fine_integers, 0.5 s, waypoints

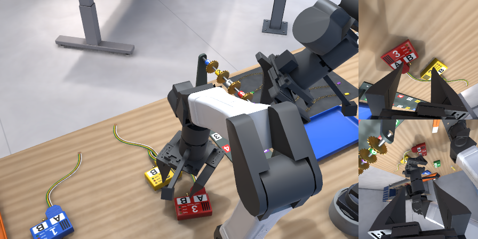R 178 134 256, 38 55 -74, -84 54 -3, 68. L 276 283 52, 14 1 -99, 92 37 13, 68. Camera -134 586 757, 57 -43 -70, -61 -79 -1
17784,13399,25591,-11863,21385,4206,6800,27569,28315,5245,16998,25084,1367,6842

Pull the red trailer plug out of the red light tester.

17786,13397,25584,-11859,21390,4223,6800,26563,29615,5459,8471,28805,1038,6842
